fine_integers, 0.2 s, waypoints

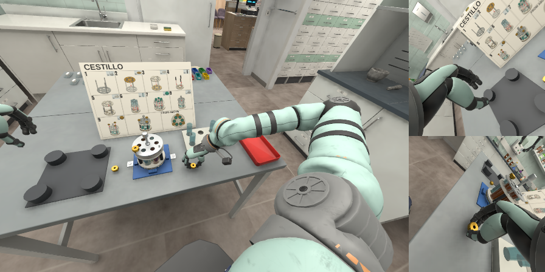R 382 -239 17, 0 0 -100, 57 82 0, 15, tips 13 26 104, 20 53 105, 5 54 105. L 587 134 203, 0 0 -100, -94 34 0, 29, tips 12 -19 104, 20 -61 105, 5 -61 105. Base. Camera 140 -53 496, 52 -47 -71, -60 -79 9
38238,-23905,1739,9402,29975,27,1504,1279,2601,10420,1984,5349,10505,522,5380,10469,58702,13362,20266,-18092,25661,67,2943,1206,-1858,10434,1981,-6065,10549,497,-6057,10531,0,0,0

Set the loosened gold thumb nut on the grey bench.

38265,-23905,1427,9397,29967,14,6,1330,3566,10131,1900,4902,10384,517,4926,10271,58719,13349,20240,-18097,25669,63,2956,1219,-1834,10437,1965,-6119,10546,493,-5979,10527,-2,1,1
